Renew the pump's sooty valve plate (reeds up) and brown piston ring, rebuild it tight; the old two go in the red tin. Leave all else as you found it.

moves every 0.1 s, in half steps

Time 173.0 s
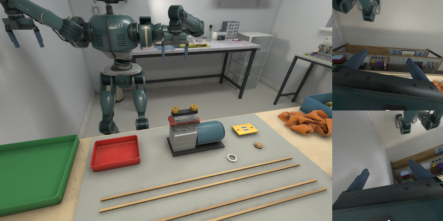C534 R327549476500600501600500504110e392529461 L513566474500600499600500504110e553535533

hold
B502501501
B509505502
B518511505
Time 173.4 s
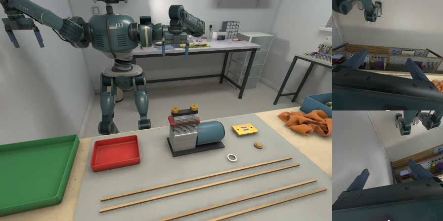C534 R329549474500600500600500504110e393529459 L514565473500600499600500504110e554535533

B527517507
B535523510
B541527511
B547530513
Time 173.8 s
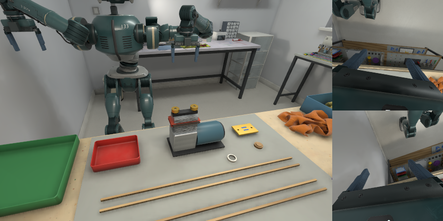C534 R342549456500600501600500507110e405529445 L527566461500600499600500507110e564535523

B552533515
B556536516
B558538516
B559538516
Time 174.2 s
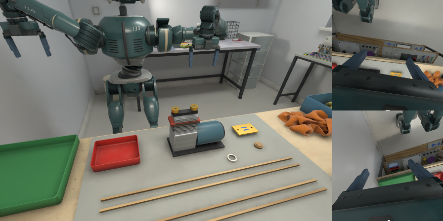C534 R360550433500600501599500511110e425529422 L545566445500600499599500511110e581535507

B558537516
B556536516
B552534515
B548531513
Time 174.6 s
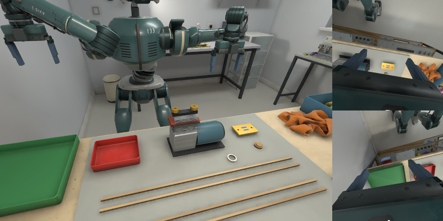C534 R385549404500600501599500516110e448529400 L569566426500600500599500516110e599535492

B542527512
B535522510
B527517508
B519512505
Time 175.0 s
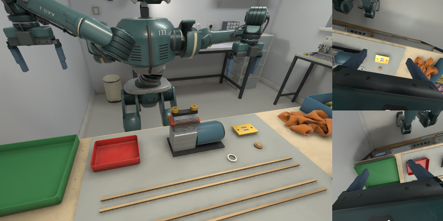C534 R397549391500600501598500519110e463529386 L581566417500600500598500519110e612535482

B511507503
hold
hold
hold
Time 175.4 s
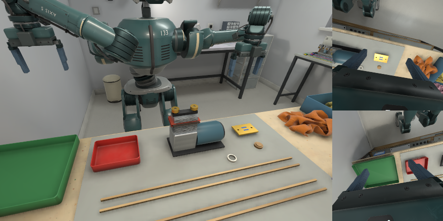C534 R399550388500600501598500519110e465529383 L583566416500600499598500519110e614535480

hold
hold
hold
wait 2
R497500503
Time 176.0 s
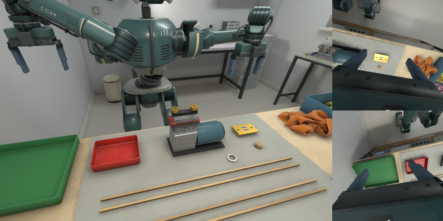C534 R399549388500600501598500519110e465529383 L583566416500600499598500519110e614535480

R494498507503498501500
R489494510506496504500e491508493
R484492514508494505500e485512488
R480490520510492505500e480510486
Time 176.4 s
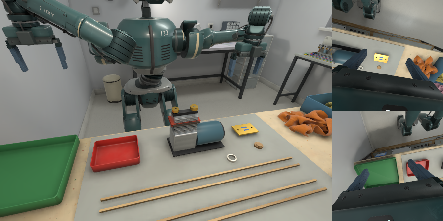C534 R397548390497600504598502522110e463530382 L583566416500600500598500519110e614535480

R477488525513490506500e476510486
R472484529515488507500e472514482
R472482534517488506500e467518480
R472478540522488507500e459516481
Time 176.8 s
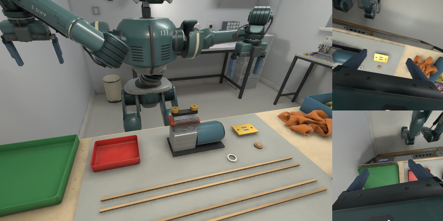C534 R393546395493599513596503529110e457532378 L583566416500600499598500519110e614535480

R472474544524486506500e458524479
R473468548527486505500e452524479
R477464553531486504500e448526481
R482458556534486500500e440528482
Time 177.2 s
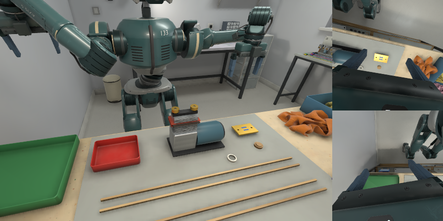C534 R387539406487594532592500540110e447537374 L583566416500600500598500519110e614535480

R488452555535488498500e437530480
R497448555538490494500e433532486
R505444554542490491500e428534490
R516440550542492487500e425538493
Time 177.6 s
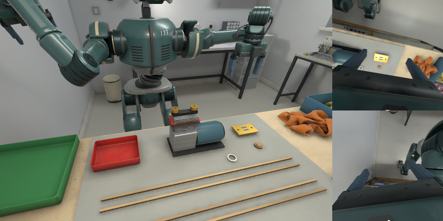C534 R386528418486582555588485545110e433543371 L583566416500600499598500519110e614535480

R527438544541496483500e425534498
R536438536542502480500e420534504
R548438525540506477500e418534509
R557442511537510474500e414534515
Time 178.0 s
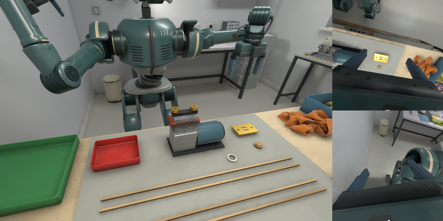C534 R393515425497564577584460537110e417550372 L583566416500600499598500519110e614535480

R568448499535518472500e406530522
R573458490527526475500e398524529
R571470485518534485500e396512536
R562486488508542499500e393500546
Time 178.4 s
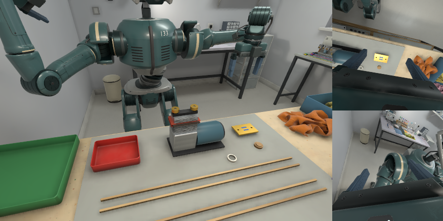C534 R408506423520547586581442513110e396555377 L583566416500600500598500519110e614535480

R554500491502546512500e397488550
R561510482500550523500e405476554
R581516464498548530500e429464543
R592524449495544534500e466460519
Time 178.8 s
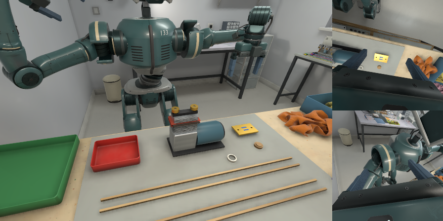C534 R419507420539550578587453487110e377550388 L583566416500600499598500519110e614535480

R594532442493540534500e492460501
R587538441491538533500e496460499
R576544440489536534500e497460499
R565550438486534533500e498460501 Le500498500
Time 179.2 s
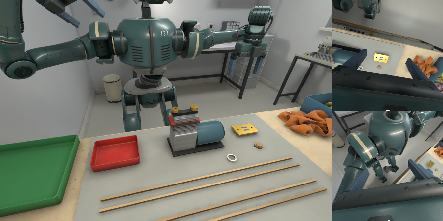C534 R440516406544566561589476462110e376542388 L583566416500600499598500519110e614535480

R555556435486534531500e499462503
R544558433484532531500e499464503
R531558433481532530500e501468502
R521556435481530528500e499466504
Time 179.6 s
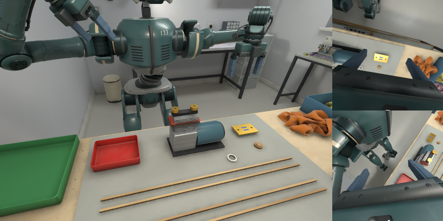C534 R448527394539580545583490446110e376535388 L583566416500600499598500519110e614535480

R511554436481528528500e498472505
R503552439482526528500e499472504
R496548442482524526500e496472508
R488544445481522524500e496476508
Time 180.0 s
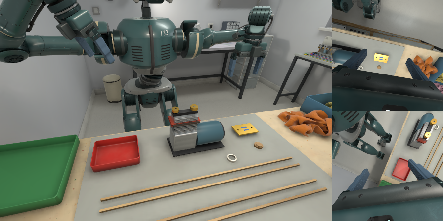C534 R449540379527593525571498430110e375529389 L583566416500600499598500519110e614535480

R481540449483518523500e496480508
R478536453485516523500e496480508
R478532457486516520500e496482508
R477526461487514517500e496488506
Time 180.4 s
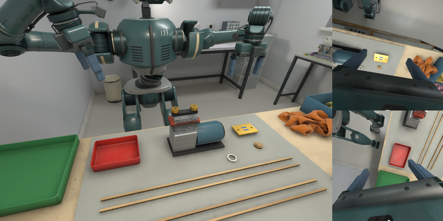C534 R445547369513599511562500422110e375525391 L583566416500600500598500519110e614535480

R477522466488512515500e496490506
R477518472490510514500e498490505
R481516477491508512500e498490505
R485512482493506509500e498492505
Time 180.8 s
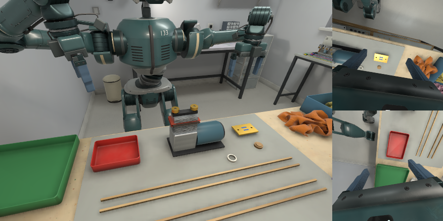C534 R440551363504600503556500417110e374523392 L583566416500600500598500519110e614535480

R487508488494504507500e498492505
R491506493498502505500
R496502495
hold
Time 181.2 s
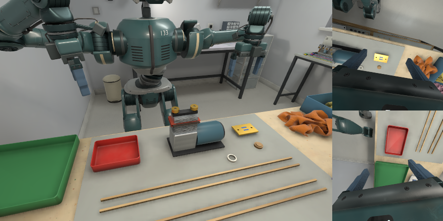C534 R438553361500600500554500416110e374522393 L583566416500600499598500519110e614535480

hold
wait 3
L501498497500502500500
L504492492501510497500
L505482483501520496500
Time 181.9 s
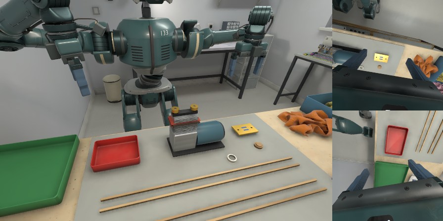C534 R438553361500600500554500416110e374522392 L583565415501600500599499516110e614534480

L503472473502532493500e498460471
L496466461501542491500e495452457
L486464450503552490500e494452443
L472464440504562492500e489452429
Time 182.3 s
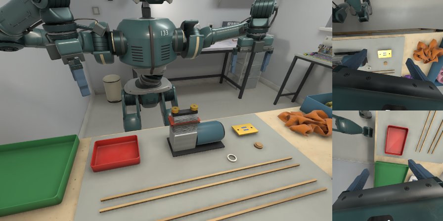C534 R438553361500600501554500416110e374522392 L582558407507600500599493487110e613524471

L456470433503570497500e486460420
L444476429503572501500e480466416
L434484430504570505500e478482412
L431490440503564508500e479496418
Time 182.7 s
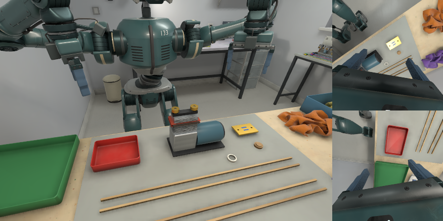C534 R438553361500600500554500416110e374522392 L571553393507600499580494440110e609517453

L433496452503556509500e479500431
L445498465502544510500e483504447
L462500478500530506500e488504466
L481502490499514504500e494504485
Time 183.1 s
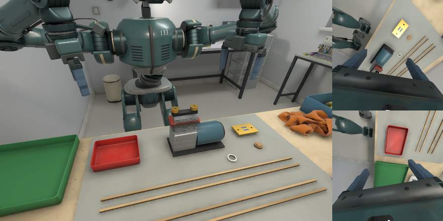C534 R438553360500600500554500416110e374522392 L560553386501600500557500418110e605518441

Le499502496
hold
hold
hold
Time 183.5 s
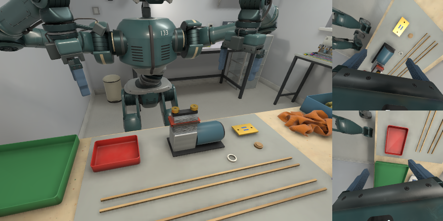C534 R438553361500600500554500416110e374522392 L558553385500600500554500416110e605518441

R513504500498504501460 L510508492500506500460
R530508500500510500460 L520516484500514500460
R558514500500520500460 L533528473500524500460
R579518501500528500460 L543536465500530500460
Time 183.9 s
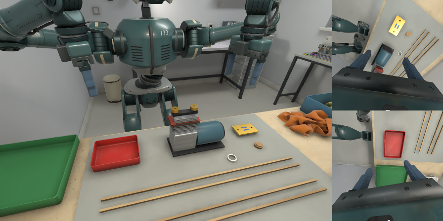C534 R447555361500600500545500411083e378521389 L563557381500600500543500410085e605520441

R592520502500532500462 L548542461499534498461
R597522503500534500500 L548542461499536498500
R599522502500534500500 L548542461500536500500
R599522502500534500500e582484468 L546540462500534500500
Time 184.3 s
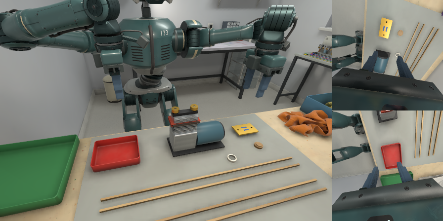C534 R467559361500600500522500403050e393519381 L573566372500600500519500402051e606525439

R599522502500534500500 L536532470500526500500
R599522502500534500500 L525520480499518498500
R599524502502534499500 L513510489499510498500
R598522500500532500500
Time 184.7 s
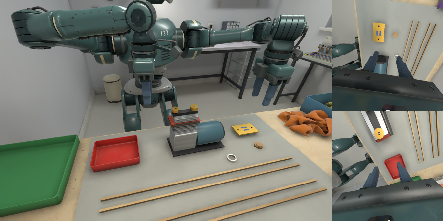C534 R488564362499600500498500400050e411517375 L578570368500600500507500400051e605527437

R594522502499532498500 L500500500
R586520503499530498500
R566514501500522500500
R542508499500514500500
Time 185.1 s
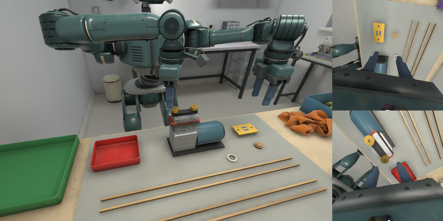C534 R505568362499600500479500402050e429518374 L578570368501600500507500400051e605527437

R519504499
R504502501
hold
hold
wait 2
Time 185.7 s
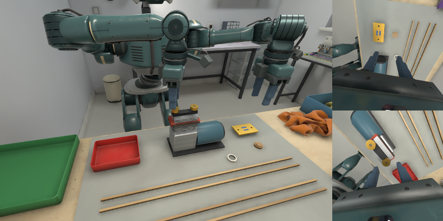C534 R506569362500600500478500403050e431518374 L578569368501600500507500400051e605527437

hold
R504512501 L500500500500544500500
R510526503 L500500500501588502500e501500502
R508534504 L500500500501608502500
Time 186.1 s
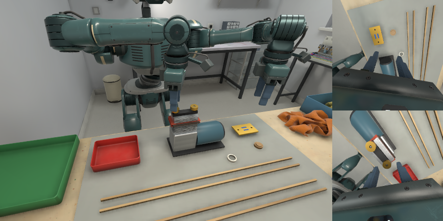C534 R507572363500600500478500403050e432519374 L578570368500600500467500406051e606527437

R503534501500502500500 L500500500500608500500
R500526500 L500500500500610500500e500500500
R500518500500500500464 L500500500500610500500
R500510500 L500500500500608500500
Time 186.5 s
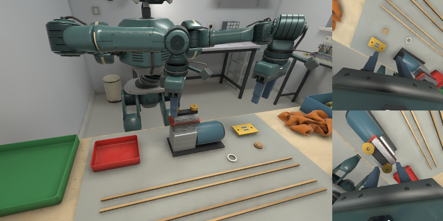C534 R507577363500600500477500403042e432522373 L578569368500600499410500457051e606527437

L500502500502602499500
L500500500500566500500
hold
hold
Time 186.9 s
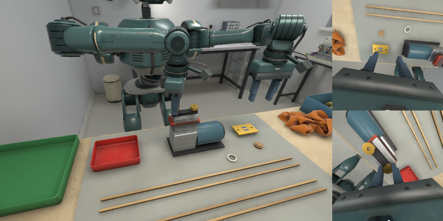C534 R507577363500600500478500403023e432522373 L578570368500600499400500495051e606529437

hold
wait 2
R499500498500458500500
R499500498497416499500e499504498
R499500498497396499500
